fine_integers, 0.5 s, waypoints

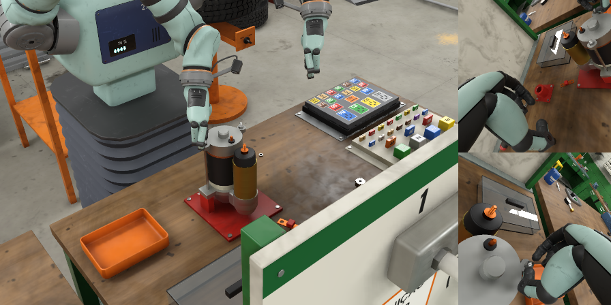R 419 -52 180, 0 0 -100, 73 -69 0, 6, tips 15 26 91, 15 53 92, 5 36 62. L 443 214 252, 0 0 -100, -77 64 0, 15, tips 14 -20 91, 14 -59 92, 6 -37 62. Base. Camera 1133 -520 795, -64 48 -60, 62 79 -3
41916,-5233,18048,28816,12426,2,598,1491,2590,9093,1471,5265,9193,507,3632,6211,44288,21372,25220,13340,-28435,-18,1531,1426,-2003,9096,1395,-5902,9188,567,-3686,6230,0,0,0

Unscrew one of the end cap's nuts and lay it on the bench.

42054,-5154,17968,30329,8268,44,0,1479,2932,9064,1638,4358,9212,477,3674,6197,44309,21301,25226,13337,-28437,-15,1569,1482,-1969,9131,1393,-5907,9184,569,-3691,6171,18,-77,4
